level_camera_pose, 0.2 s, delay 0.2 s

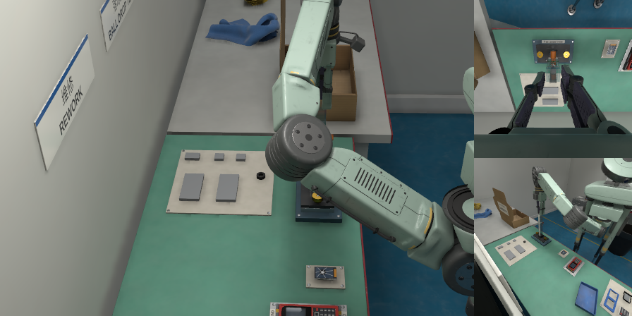R 150 780 1304, 0 100 0, -9 0 -100, 29. Base. Camera 1059, -2 58 81, 100 4 0
R538695576500600500491500400029 B500500500

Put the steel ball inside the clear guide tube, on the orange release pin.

R552693575500600500491500400070
